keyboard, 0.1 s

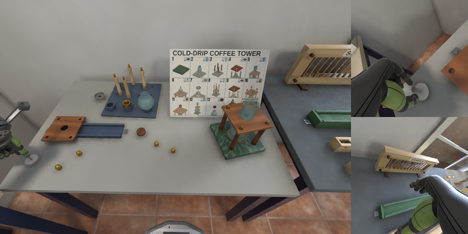R 533 210 410, 1 100 -1, 66 0 75, 96, tips 15 -12 123, 21 106 124, 4 106 125, -13 107 122, -28 104 102. L -558 526 285, 8 100 -2, 97 -8 -23, 11, tips 14 -28 124, 15 -65 125, 6 -44 75, -10 -41 66, -21 -39 60. Base. Camera 1301, 0 75 66, 100 0 0

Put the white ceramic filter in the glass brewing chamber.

L> f1
